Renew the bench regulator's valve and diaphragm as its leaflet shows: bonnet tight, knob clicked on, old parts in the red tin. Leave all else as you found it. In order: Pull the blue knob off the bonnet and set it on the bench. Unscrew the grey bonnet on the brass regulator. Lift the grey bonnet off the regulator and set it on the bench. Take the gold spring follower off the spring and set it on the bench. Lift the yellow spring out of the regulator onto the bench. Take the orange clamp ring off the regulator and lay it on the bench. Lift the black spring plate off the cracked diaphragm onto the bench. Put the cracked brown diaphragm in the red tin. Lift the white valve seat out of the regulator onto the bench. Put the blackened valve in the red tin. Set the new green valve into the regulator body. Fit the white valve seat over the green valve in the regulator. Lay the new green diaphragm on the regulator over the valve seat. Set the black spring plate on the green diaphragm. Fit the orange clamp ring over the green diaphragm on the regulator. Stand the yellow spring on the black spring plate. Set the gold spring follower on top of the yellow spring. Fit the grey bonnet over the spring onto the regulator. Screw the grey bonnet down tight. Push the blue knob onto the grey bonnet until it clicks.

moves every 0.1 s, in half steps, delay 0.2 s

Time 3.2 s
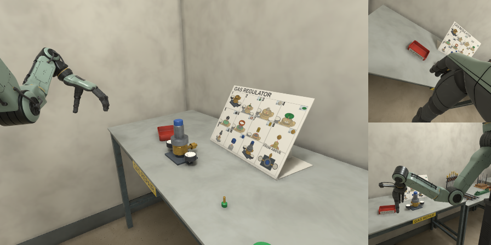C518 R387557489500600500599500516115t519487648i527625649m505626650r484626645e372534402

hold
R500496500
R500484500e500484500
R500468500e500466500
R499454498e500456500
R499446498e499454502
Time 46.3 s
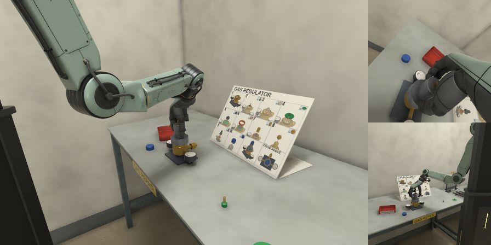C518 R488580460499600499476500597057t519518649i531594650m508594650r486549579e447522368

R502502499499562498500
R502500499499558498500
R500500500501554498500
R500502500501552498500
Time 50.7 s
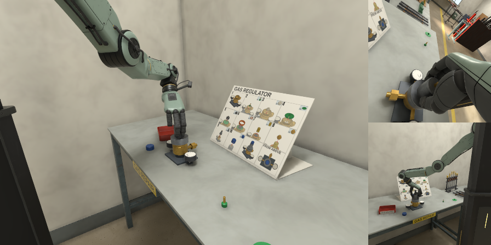C518 R488580460500600500521500402035t520527648i531581649m508581649r486550572e451498412

R501500498500422500500
R502500499499420498500
R500500500501418498500r500501499
R501500498502416499500
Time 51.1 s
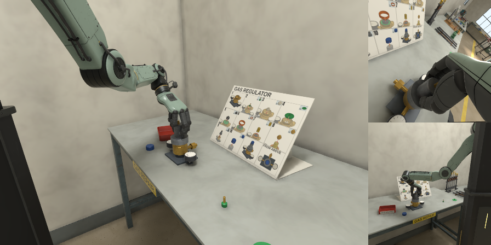C518 R488580460499600500569500428035t520527649i531581649m508581649r486551568e442510399

R501500498502416499500
R502500499502416499500
R502500499502418499500
R499500498502424499500
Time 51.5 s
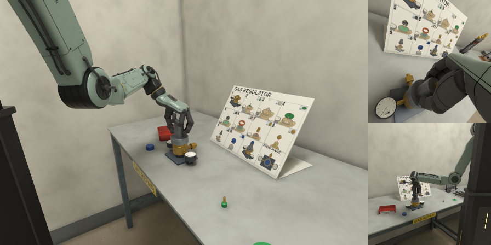C518 R488580460500600500598500482035t520527649i531581649m508581649r486552568e436520380

R501500498502428499500
R502500499502432499500
R500498500502436499500
R500498500502440501500
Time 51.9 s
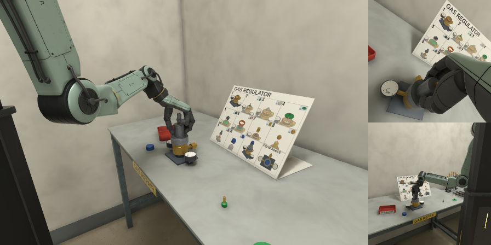C518 R489580460500600499592500539035t521527648i531582650m508581649r486552568e434525364

R502500499502444501500
R502498499502446499500
R500498500500448500500
R500498500501448502500t499526493
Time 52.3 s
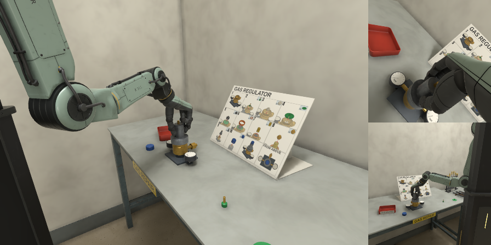C518 R489580460500600500566500575035t521528648i531582650m508581649r486552568e433526358

R502498499501446502500
R502498499501446502500
R502498499501444502500
R502498499501442502500
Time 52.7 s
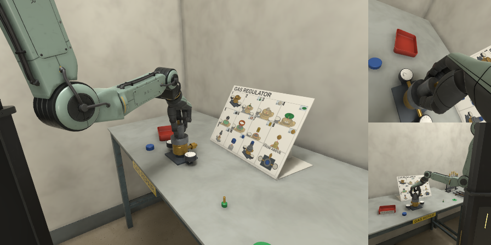C518 R488580460501600499532500595035t520528648i531582650m508582649r486552568e435525358

R502498499501438502500
R502498499501432502500
R500498500501428502500
R500498500499424502500
